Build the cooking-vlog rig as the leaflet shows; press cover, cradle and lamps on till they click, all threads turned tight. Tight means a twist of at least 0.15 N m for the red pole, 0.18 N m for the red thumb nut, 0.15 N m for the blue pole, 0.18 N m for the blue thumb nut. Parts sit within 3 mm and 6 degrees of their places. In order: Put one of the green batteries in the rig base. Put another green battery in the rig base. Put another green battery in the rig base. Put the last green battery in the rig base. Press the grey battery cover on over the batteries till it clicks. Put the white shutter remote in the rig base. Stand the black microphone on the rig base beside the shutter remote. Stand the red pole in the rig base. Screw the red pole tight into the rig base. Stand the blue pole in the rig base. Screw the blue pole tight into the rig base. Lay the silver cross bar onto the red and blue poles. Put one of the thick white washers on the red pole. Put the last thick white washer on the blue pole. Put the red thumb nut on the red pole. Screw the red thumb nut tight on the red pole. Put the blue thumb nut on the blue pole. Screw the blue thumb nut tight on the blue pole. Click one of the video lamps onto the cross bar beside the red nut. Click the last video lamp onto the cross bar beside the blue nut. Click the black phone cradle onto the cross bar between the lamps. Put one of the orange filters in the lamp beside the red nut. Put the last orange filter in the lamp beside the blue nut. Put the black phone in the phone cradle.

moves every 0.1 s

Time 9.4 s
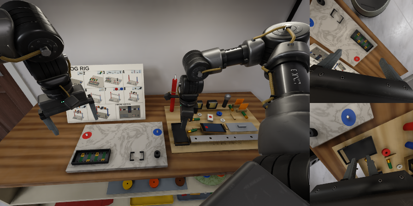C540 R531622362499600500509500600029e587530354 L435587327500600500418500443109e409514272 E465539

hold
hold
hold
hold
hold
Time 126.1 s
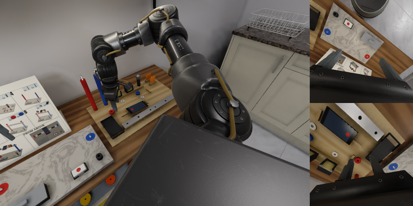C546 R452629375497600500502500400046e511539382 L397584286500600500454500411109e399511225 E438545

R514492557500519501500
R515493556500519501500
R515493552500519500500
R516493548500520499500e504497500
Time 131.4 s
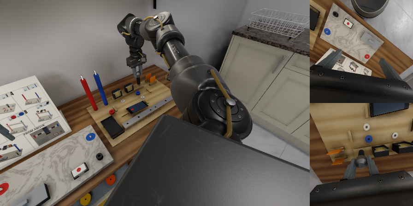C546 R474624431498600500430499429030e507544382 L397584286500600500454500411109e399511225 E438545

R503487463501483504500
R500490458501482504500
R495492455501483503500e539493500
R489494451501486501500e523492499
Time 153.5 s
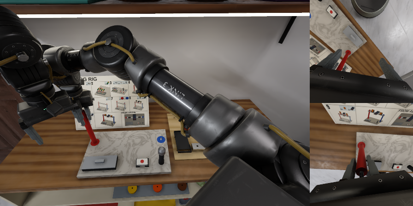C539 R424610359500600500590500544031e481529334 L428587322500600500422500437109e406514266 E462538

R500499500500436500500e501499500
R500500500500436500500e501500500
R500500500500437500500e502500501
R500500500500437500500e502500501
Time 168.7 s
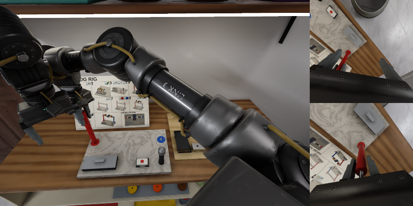C539 R424611359500600500458500409031e481530334 L428587322500600500422500437109e406514266 E462538

R500500499500438500500e500498499
R500500500500437500500e500501500
R500500500500437500500e499501500
R501500501500437500500e499500500
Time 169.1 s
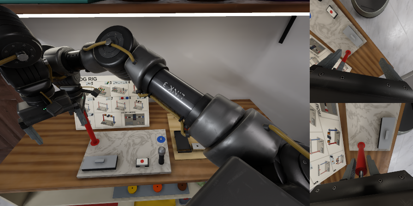C539 R424610359500600500540500408031e481529334 L428587322500600500422500437109e406514266 E462538

R500499500500437500500e500500500
R500500500500437500500e500500500
R500500500500436500500e500500500
R500500500500437500500e501499500
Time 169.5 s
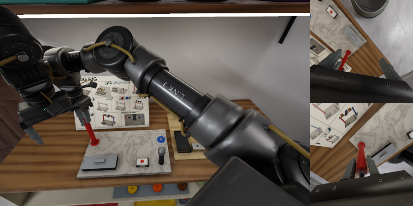C539 R424611359500600500595500467031e481529334 L428587322500600500422500437109e406514266 E462538

R500500500500437500500e502500501
R500499500500437500500e502500501
R500499500500436500500e501501501
R500500500500437500500e500500500
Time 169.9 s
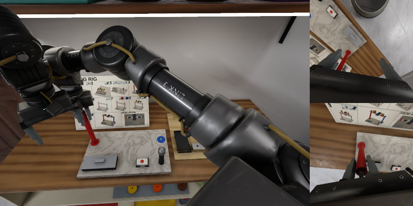C539 R424610359500600500592500539031e481529334 L428587322500600500422500437109e406514266 E462538

R500500500500437500500e501499500
R500500499500437500500e500500500
R500499499500437500500e502500501
R500500500500437500500e501501501
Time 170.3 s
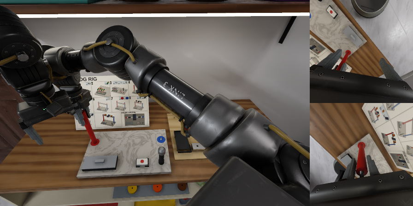C539 R424610359500600500524500597031e482529334 L428587322500600500422500437109e406514266 E462538

R500500500500437500500e500500500
R500500500500436500500e500500500
R500500500500436500500e500500500
R500500500500439500500e501499500
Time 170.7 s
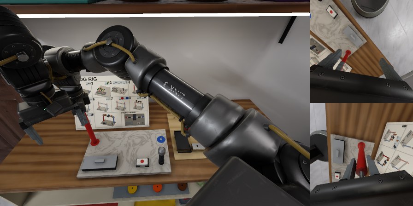C539 R424611359500600500444500583031e482529334 L428587322500600500422500437109e406514266 E462538

R500500500500445500500e501499500
R500499500500459500488
R500499500500487500500e500504501
R500499499500518500500
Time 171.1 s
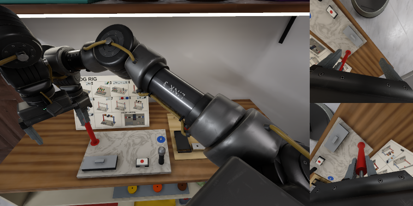C539 R424610359500600500416500554024e482529334 L428587322500600500422500437109e406514266 E462538

R500501499500544500500e497509501
R500501500500556500500e499502500
R500501499500562500495
R500501500500564500500e501502501
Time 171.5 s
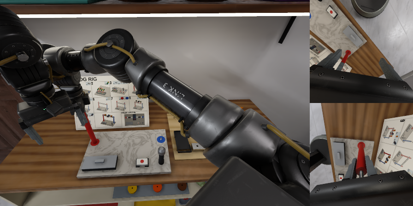C539 R424610359500600500474500596023e481531334 L428587322500600500422500437109e406514266 E462538

R500501500500564500500e502500501
R500501500500563500500e502496500
R500501500500563500500
R500501500500563500500e499502500
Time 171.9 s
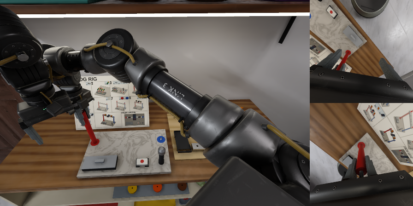C539 R424610359500600500554500584023e481531334 L428587322500600500422500437109e406514266 E462538

R500501500500564500500e501501501
R500501500500563500500e501498500
R500501500500563500500
R500501500500562500500e501501501
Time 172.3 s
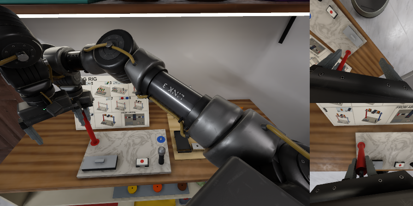C539 R424610359500600500598500518023e481531334 L428587322500600500422500437109e406514266 E462538

R500501500500564500500e501500501
R500501500500562500500e501497500
R500500500500488500500e500501500
hold
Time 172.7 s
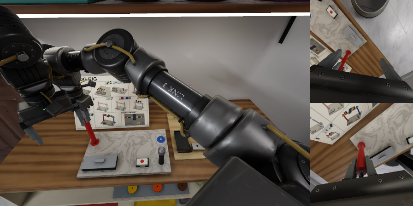C539 R424610359500600500598500480024e481531334 L428587322500600500422500437109e406514266 E462538

hold
hold
hold
R500500500500514500504e499498499
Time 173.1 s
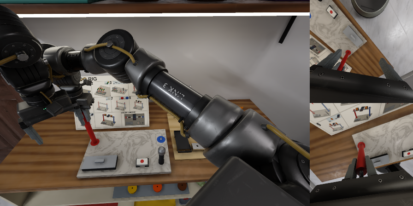C539 R424610359500600500600500497023e481531334 L428587322500600500422500437109e406514266 E462538

R500500500500525500500
R500499500500523500500
hold
hold
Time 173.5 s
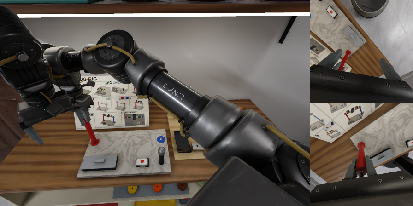C539 R424610359500600500596500474023e481532334 L428587322500600500422500437109e406514266 E462538

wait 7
R500498500500501500515
hold
hold
hold
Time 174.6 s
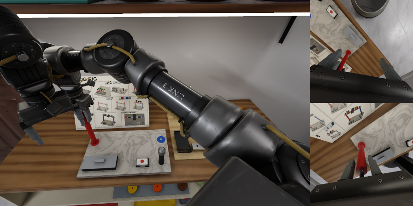C539 R424610359500600500596500473038e481531334 L428587322500600500422500437109e406514266 E462538

hold
hold
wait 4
R500501500
hold
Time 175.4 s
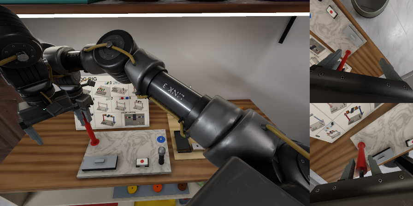C539 R424610359500600500596500473038e481531334 L428587322500600500422500437109e406514266 E462538

hold
hold
L493501486500504500500e487492488
L486502472500508500500e476484475
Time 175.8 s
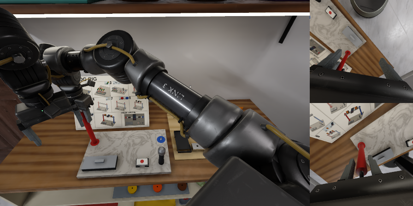C539 R424610359500600500596500473038e480532333 L427587319500600500420500440109e405513264 E462538

L477503458500512500500e467476462
L474505452500514500500e466479459
R500499499 L472506449500516500500e463486458
L472506449499516500500e462494458
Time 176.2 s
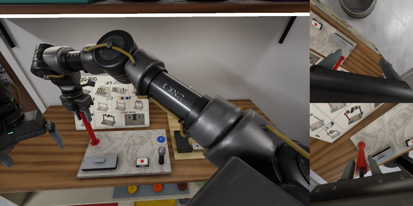C539 R424610359500600500596500473038e481532334 L418589302499600501410500456109e392506250 E462538

L472506450499516500500e464498458
L472506450499516500500e466501457
L472506450500516500500e468502455
L472506450500516500500e471503453
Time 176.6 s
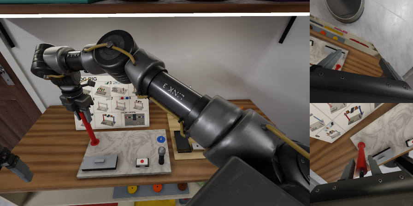C539 R424610359500600500596500473038e481532334 L408591285500600500404500473109e379506233 E462538

L473506450500516500500e473504452
R500500498 L472507450499516500500e477504451
R497498491 L472506450499516500500e483498448
R495497482e501490497 L472507450499516500500e486500446
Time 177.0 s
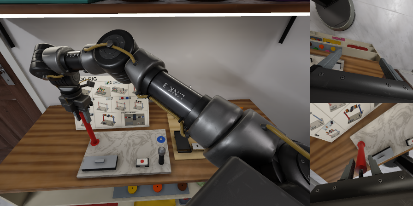C539 R423610357500600500596500473038e481531334 L396594263500600500400500497109e370507213 E462538

R497495473e504486498 L473505450500516500500e486505445
R503495468e509484503 L473506449500516500500e486512445
R517497468501499499500e522480513 L473506450499515500500
R532499472501499498500e530479519 L472507451499515500500
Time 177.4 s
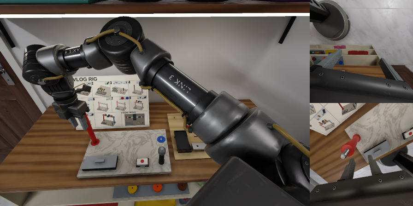C539 R425609347501600501596500473038e485525335 L387597247500600501401500516109e365510192 E462538

R537500477501499498500 L473506452499516501500
R530500483 L474505452500516501500e498520443
R516499490 L476505456500514501500e503516450
L479505464500511500500e504515459
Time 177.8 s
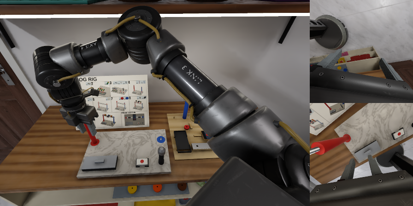C539 R436608340502600502597499474038e494521342 L376599227500600501407500537109e363518170 E462538

L487503478499507500500
hold
L499499500
hold
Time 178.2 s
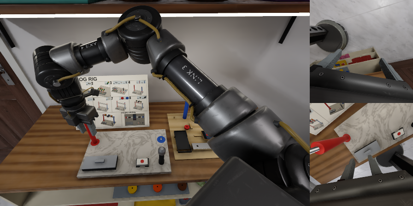C539 R436609340502600502597498474038e494521341 L374600223500600500409500541109e364521164 E462538

R501500500
B500500496
B500500484
B500500466
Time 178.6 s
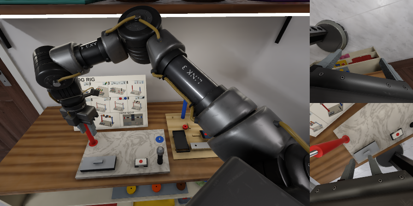C539 R436608340503600502597498474038e493521342 L374600223500600500409500541109e365521163 E462538

R502500502 B500500448
R503501503500500500500 L502499503 B500500437
B500500430
L501500501 B500500430
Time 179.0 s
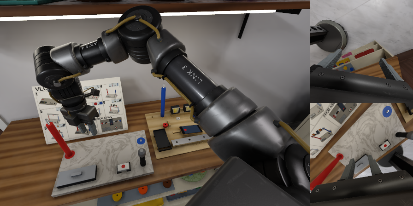C539 R437609340503600502597498474038e491521341 L374600223500600500409500541109e365521160 E462538

L500500500 B500500435
B500500445
B500500461
L500500499 B500500479
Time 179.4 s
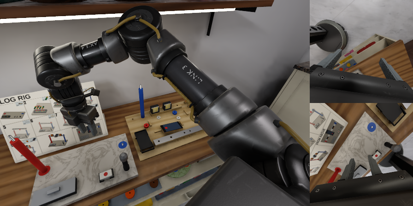C539 R437609340502600502597498474038e493521341 L374600223500600500409500541109e364521163 E462538

R499499498 L500500497
R498499498
hold
L500500500
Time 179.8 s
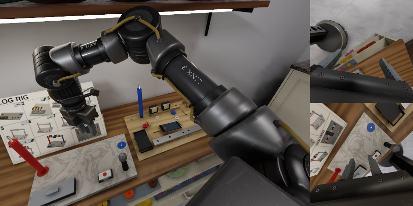C539 R436609340503600502597498474038e494521342 L374600223500600500409500541109e364521164 E462538

hold
hold
hold
R501500501
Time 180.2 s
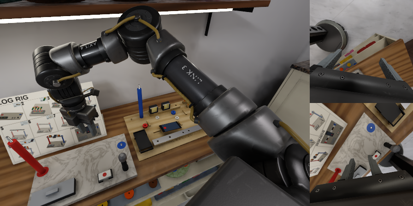C539 R436609340503600502597498474038e494521341 L374600223500600500409500541109e364521164 E462538

R508500507500499500500
R518500515499498501500
R530499524499498501500
R538499530499497501500
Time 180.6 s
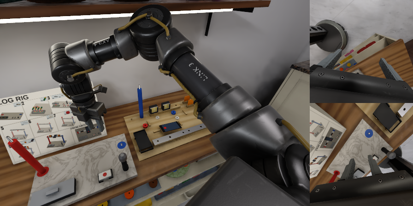C539 R444609346502600501597499476038e500520346 L374600223500600500409500541109e364521164 E462538

R542500534499496501500
R542500535499496501500
R540500537499496501500e541497517
R538501539499496501500
